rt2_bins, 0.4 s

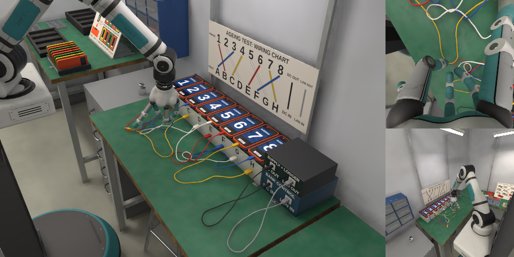R 514 -231 149, -1 16 -99, 32 -94 -15, 19, tips 0 -17 147, 109 -35 133, 10 14 147, -10 14 147, -109 -36 133. Base. Camera 35 -1236 861, 43 71 -57, 85 -52 -1

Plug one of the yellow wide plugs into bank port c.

0 120 127 77 129 135 155 225 128 128 128 128 128 128 128 128 128 128 128 128 128 128 128 128 128 128
